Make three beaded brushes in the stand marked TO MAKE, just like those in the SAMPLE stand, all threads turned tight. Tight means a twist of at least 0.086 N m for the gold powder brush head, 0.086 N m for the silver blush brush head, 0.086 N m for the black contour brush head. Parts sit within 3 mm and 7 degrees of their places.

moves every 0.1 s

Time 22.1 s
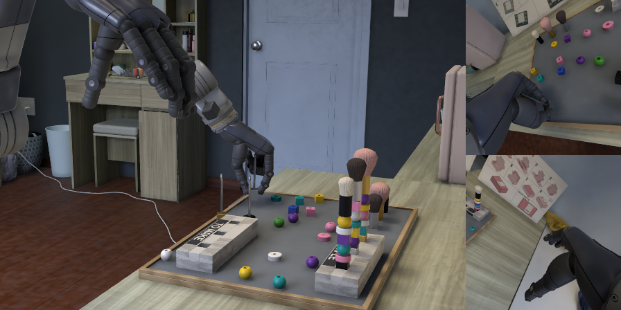C513 R480525427500600500592500461096t515488623i521606624m504606625r487607622l472604602e424538461 L516586567500600500400500495002t515465624i515439625m506456568r490459560l479460555e451510630

L495464486500504500500
L492460474500507500500i502514495m500500497r500499497l500499498e518489502
L490464463500509500500e526497494
L488472455500509500500e529508485
L487480450500509500500m500499498r499499499l500499498e530516476
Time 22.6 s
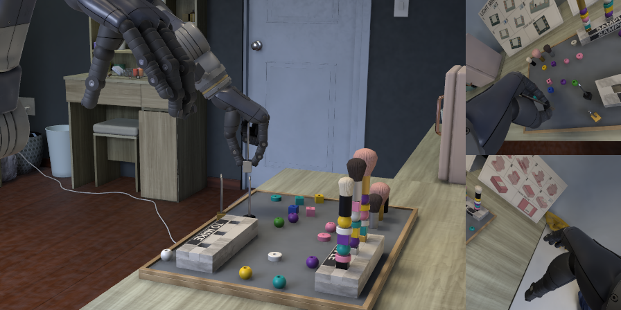C513 R480525427500600500592500461096t515488623i521606624m504606625r487607622l472604602e425538460 L512569549500600500400500510002t515465624i516440625m506456565r490459557l479460552e460508629

L486487448500509500500e530520469
L486493447500509500500e529523464
L485497447500509500500r500499499e526523460
L486502447500509500500e522522457
L486508448500508500500e518520456
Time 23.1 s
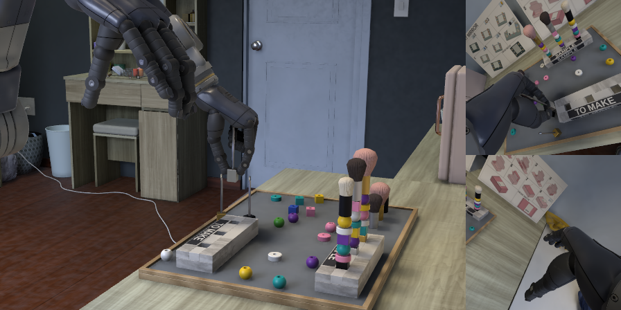C513 R479525427500600500592500461096t515488623i521606624m504606625r487607622l472604602e424538461 L505567520500600501403500526003t515465624i516440625m506455563r490457556l478459551e475520609

L487516451499508500500e513518459
L488523457499508499500e507515466
L492525473499506499500
L496523488
L499514497
